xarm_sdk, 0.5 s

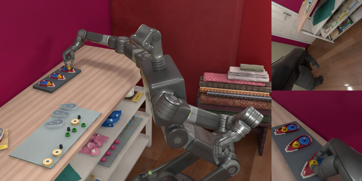R 509 -648 879, 5 41 -91, 99 -13 0, 2, tips 15 33 125, 16 57 126, 7 44 66, -10 42 59, -22 41 54. L -121 463 921, 11 40 -91, -97 26 0, 12, tips 15 -27 124, 16 -65 126, 7 -44 74, -10 -40 66, -21 -39 59. Base. Camera 401 1533 1941, -13 -85 -51, -99 16 -1
right.set_servo_cartesian([509.3, -647.6, 879.0, -179.8, -24.3, 82.4])
right.set_gripper_position(20)
right.move_thumb(14.8, 33.3, 124.8)
right.move_index(15.7, 57.4, 126.4)
right.move_middle(6.6, 43.8, 66.2)
right.move_ring(-9.8, 41.7, 59.2)
right.move_little(-21.7, 40.9, 53.7)
left.set_servo_cartesian([-121.2, 463.1, 921.4, 180.0, 24.2, -104.9])
left.set_gripper_position(106)
left.move_thumb(14.7, -27.5, 124.2)
left.move_index(15.7, -65.1, 125.9)
left.move_middle(6.7, -43.7, 73.8)
left.move_ring(-9.7, -40.1, 65.8)
left.move_little(-21.4, -38.9, 59.3)
base.move(0.0, 0.0, 0.0)

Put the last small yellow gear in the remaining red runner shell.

right.set_servo_cartesian([508.9, -648.0, 862.2, -179.8, -24.3, 82.5])
right.set_gripper_position(0)
right.move_thumb(15.3, 40.7, 122.8)
right.move_index(16.9, 49.3, 124.0)
right.move_middle(6.6, 43.7, 66.8)
right.move_ring(-9.9, 41.4, 59.3)
right.move_little(-21.3, 40.5, 54.1)
left.set_servo_cartesian([-121.1, 463.2, 921.4, 180.0, 24.1, -104.9])
left.move_thumb(14.8, -27.5, 124.1)
left.move_index(15.6, -65.2, 125.9)
left.move_middle(6.6, -43.7, 73.2)
left.move_ring(-9.7, -40.1, 65.9)
left.move_little(-20.8, -39.0, 58.7)
